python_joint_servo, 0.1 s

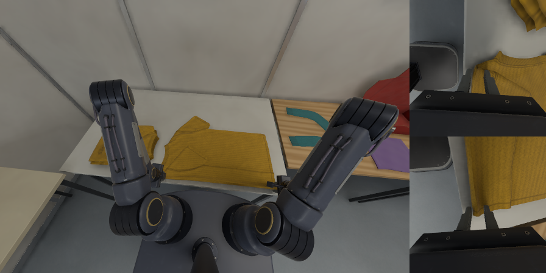R joints 16 46 -39 139 -44 -32 -87, 262 -354 28, 26 -1 -97, 97 0 26, 25. L joints 6 52 -29 147 -16 -39 -98, 261 270 29, 26 0 -97, 97 0 26, 26. Torso joints 593. Base. Head 6 56. Camera 43 7 795, 55 6 -83, 10 -100 0
right.servo_j([0.272, 0.802, -0.689, 2.419, -0.768, -0.556, -1.524])
right.gripper.move(0.025)
left.servo_j([0.104, 0.908, -0.515, 2.564, -0.288, -0.672, -1.714])
left.gripper.move(0.026)
torso.move(0.593)
base.move(0.000, 0.000, 0.000)
head.move(0.099, 0.979)

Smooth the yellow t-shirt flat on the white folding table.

right.servo_j([0.272, 0.798, -0.689, 2.420, -0.771, -0.553, -1.523])
left.servo_j([0.104, 0.908, -0.515, 2.567, -0.288, -0.679, -1.715])
